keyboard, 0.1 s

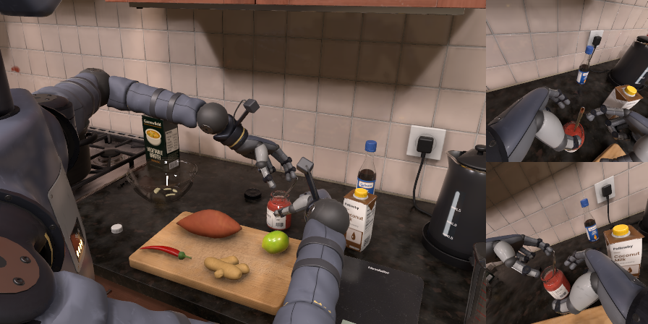R 113 460 817, -56 52 65, 75 -1 66, 72, tips 15 3 124, 24 90 125, 6 91 125, -10 40 66, -22 39 60. L 92 426 889, 45 77 -44, -61 -9 -78, 66, tips 15 -6 125, 24 -88 125, 7 -87 125, -10 -40 65, -21 -39 59. Camera 541, 0 39 92, 100 0 0

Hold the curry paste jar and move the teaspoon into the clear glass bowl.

R> a4 f9 w10 x1 L> d6 r6 w4 k4 e1 j2 x1
